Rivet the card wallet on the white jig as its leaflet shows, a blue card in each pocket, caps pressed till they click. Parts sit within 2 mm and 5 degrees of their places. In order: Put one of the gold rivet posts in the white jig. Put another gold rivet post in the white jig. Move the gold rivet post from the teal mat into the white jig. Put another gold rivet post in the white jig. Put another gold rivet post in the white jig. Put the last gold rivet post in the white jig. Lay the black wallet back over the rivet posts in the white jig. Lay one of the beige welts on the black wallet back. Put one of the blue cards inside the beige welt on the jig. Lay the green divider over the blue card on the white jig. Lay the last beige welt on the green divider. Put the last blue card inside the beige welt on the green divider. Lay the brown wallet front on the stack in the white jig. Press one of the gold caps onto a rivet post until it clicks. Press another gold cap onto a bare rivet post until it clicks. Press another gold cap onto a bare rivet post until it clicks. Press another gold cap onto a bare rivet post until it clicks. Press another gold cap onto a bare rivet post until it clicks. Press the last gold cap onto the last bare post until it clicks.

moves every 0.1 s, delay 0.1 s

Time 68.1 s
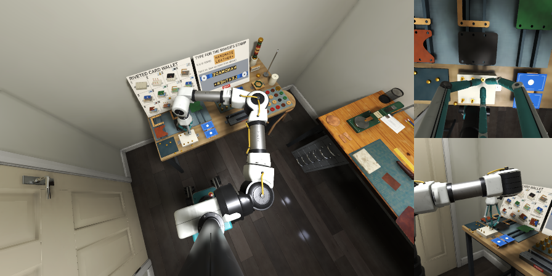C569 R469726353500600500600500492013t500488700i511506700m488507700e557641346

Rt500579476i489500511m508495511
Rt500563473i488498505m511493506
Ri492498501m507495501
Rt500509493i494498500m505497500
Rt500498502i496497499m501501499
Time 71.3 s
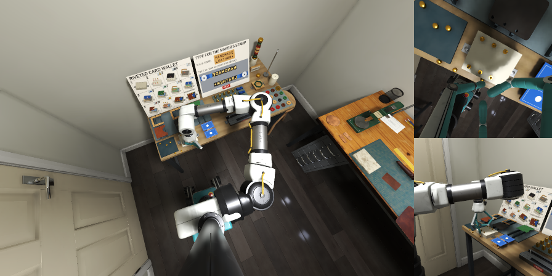C569 R476733331500600500594500534008t500500700i513508646m486508646e561643346

R499507499
R500508499
R500507499
R500505499
hold
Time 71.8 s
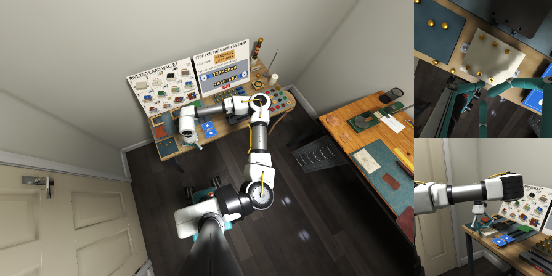C569 R476736331500600500594500534008t500500700i513508646m486508646e561645346

R501500498
R505500498
R510500499
R515500501
R517500503
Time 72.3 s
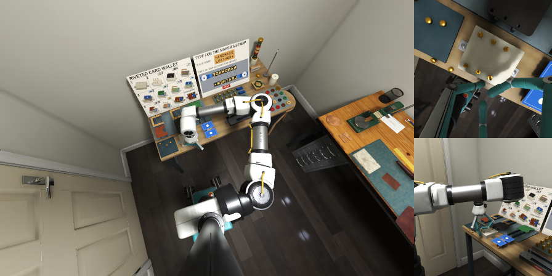C569 R478736331499600500594500534008t500500699i513508646m486508646e563646346

R518500505t500500501
R518500505
R519501506500500499500
R518501505t500501500
R516501505
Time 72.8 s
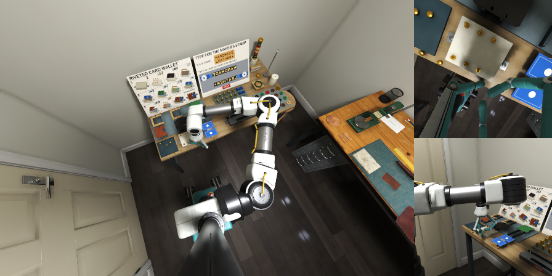C569 R485736333499600500594500534009t500499700i513508646m486508646e571646345

R511501503t500502499
hold
R502500500
R501498499
R500493499
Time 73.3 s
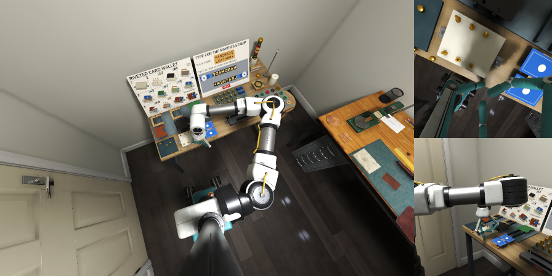C569 R489736335500600500594500534008t500501699i513508646m486508646e575646343

R500488499
R499487499t500499500e503493499
R499491499e502494499
hold
hold
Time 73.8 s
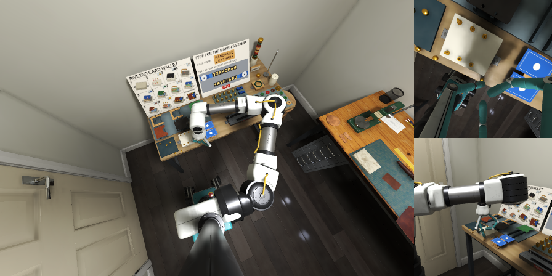C569 R489733334500600500594500534008t500500699i513508646m486508646e576643343

hold
R499492498
R496485497
R483482492
R468485486
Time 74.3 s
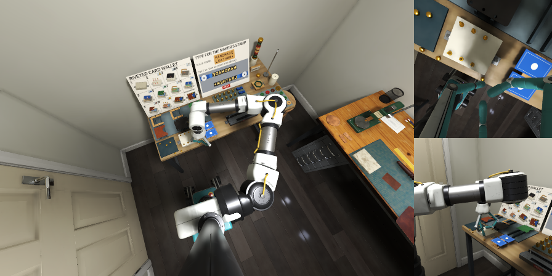C569 R488730334500600500594500534008t500500699i513508646m486508646e575642343

R452491480
R442495476e441496509
R438498474e435497506
R439499475
R444499476
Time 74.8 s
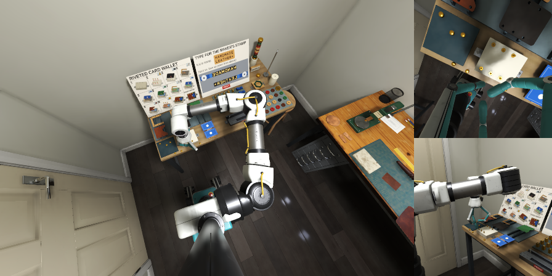C569 R466727326501600500594499534008t500500699i513508646m486508646e554640346

R451500479
R461504483
R472508488
R484511493
R493511496
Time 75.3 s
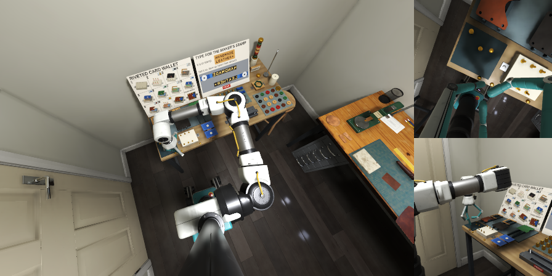C569 R449729318501600500594499534008t500500699i513508646m486508646e533641346

R498507498
hold
hold
hold
R499502499
R499505498
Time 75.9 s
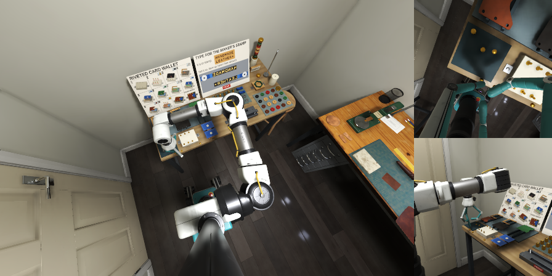C569 R448731318500600500594500534008t500500699i513508646m486508646e531643345

R499508498
R499508498
R499507498
R499506498
R500505498
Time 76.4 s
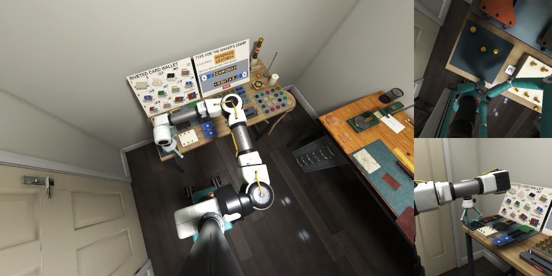C569 R447735318500600500594500534008t500500699i513508646m486508646e530645345

R500503498
R500502498
R500503498t500499501
hold
hold
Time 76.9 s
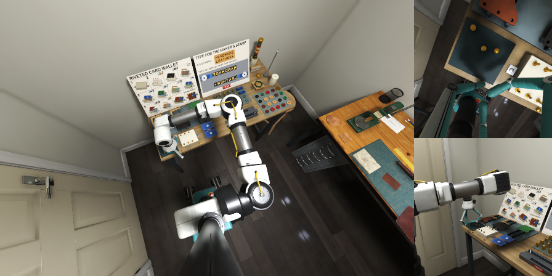C569 R448736317500600500594500534008t500500699i513508646m486508646e530646345

R503500499
R505500500
R509500501
R511500503
R512501504
R512501504
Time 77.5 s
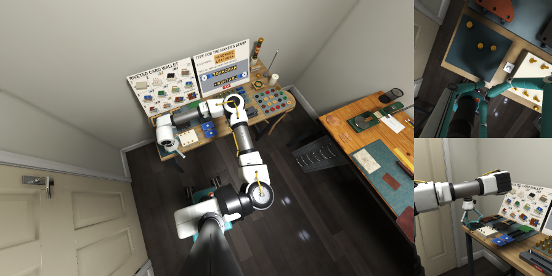C569 R451736318500600500594500534008t500500700i513508646m486508646e533646346

R511501504
R509501503
hold
R503500500t500501500
R501499500
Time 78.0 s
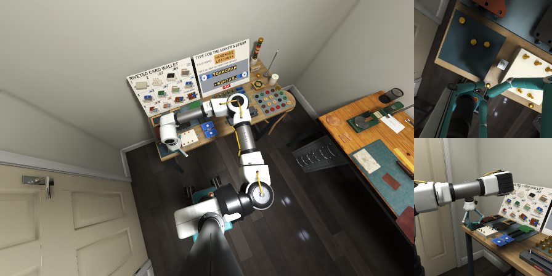C569 R454736320500600500594500534008t500499700i513508646m486508646e537646347

R501496500
R500491499
R500486499e501490499
hold
R500493499
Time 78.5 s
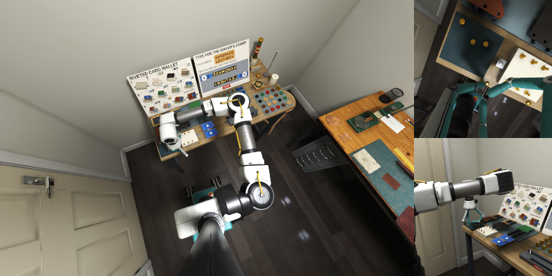C569 R455733320500600500594500534008t500500700i513508646m486508646e537644346

hold
hold
hold
R499495499
R499490499
R499485499
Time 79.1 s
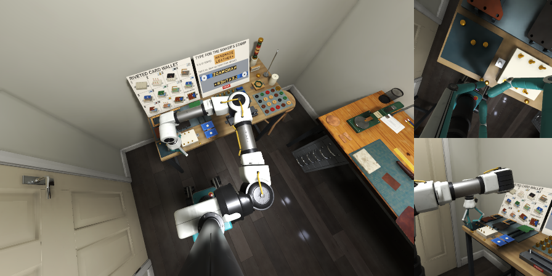C569 R455732320500600500594500534008t500500700i513508646m486508646e537642346

R499483499
R499485499
R499489498
R500493498
hold
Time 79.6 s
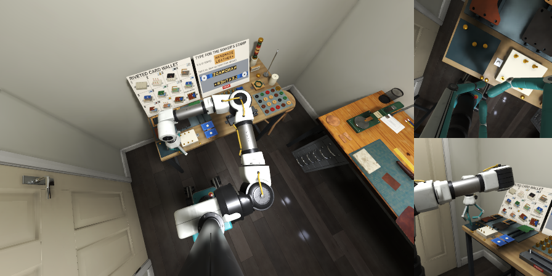C569 R454727320500600500594500534008t500500700i513508646m486508646e538640346

hold
R499499499
hold
Rt500499500m500500501
Rt500486504i506503515m495503515
Rt500455508i525514540m475514540
Rt500437506i552530550m448530550
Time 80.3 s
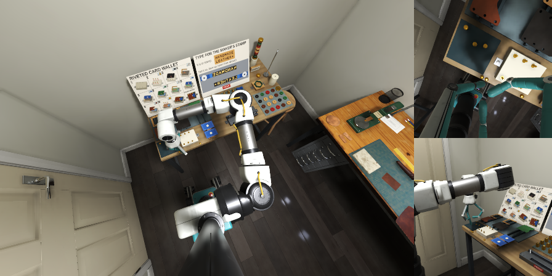C569 R454726320500600500594500534012t500497701i515509650m485508650e538639346

Rt500435499i560535534m439535534
Rt500447491m459524512
Ri518510501m482511501
Rt500486496
hold
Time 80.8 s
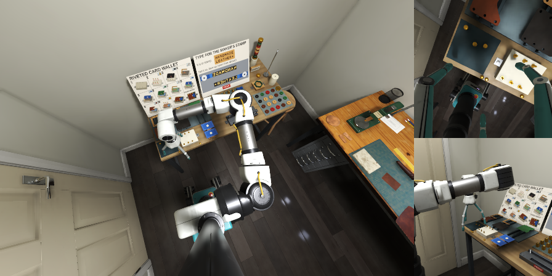C569 R454726320500600500594500534175t500407700i582548700m418547699e538639346

R500499500
R501499506500501500500
R502499513500504500500
R504499522500515500500
R506499528500527500500
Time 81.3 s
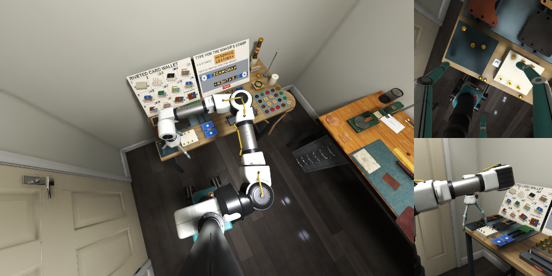C569 R455726322500600500594500533175t500404700i583548700m416549700e539639346

R507499532500535500500
R507499533500538500500
R507500533500538500500
R507500533500539500500e511498500
R507499533501539500500
